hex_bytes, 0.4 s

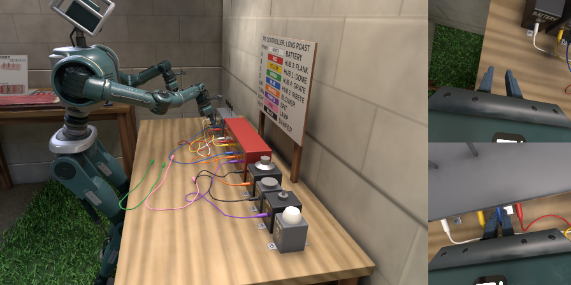R 8 527 1442, 40 91 8, 18 0 -98, 10. L -185 447 1638, 41 91 6, 17 -1 -99, 26. Base. Camera 579, 0 40 92, 100 -1 0

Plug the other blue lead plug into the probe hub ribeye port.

80780A803800800800C2D800800800800800800C44800800800
